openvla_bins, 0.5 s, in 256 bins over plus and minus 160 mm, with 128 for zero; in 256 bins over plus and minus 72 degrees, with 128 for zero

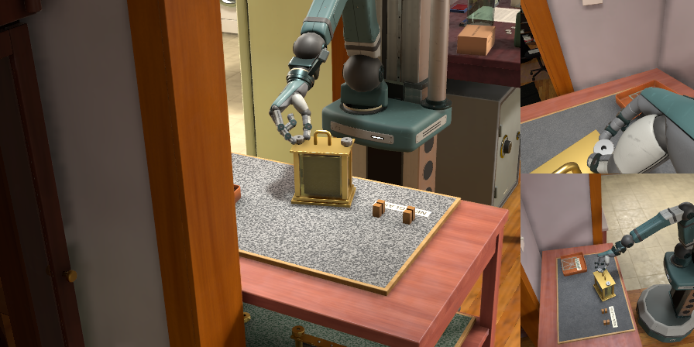R 86 -82 1870, 35 90 -28, -93 29 -24, 8, tips 16 30 124, 16 62 125, 7 45 64. Base. Camera 897, -5 -90 -43

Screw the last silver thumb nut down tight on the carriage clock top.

128 128 126 165 75 132 31 127 122 130 128 135 130 128 127 129 128 128 128
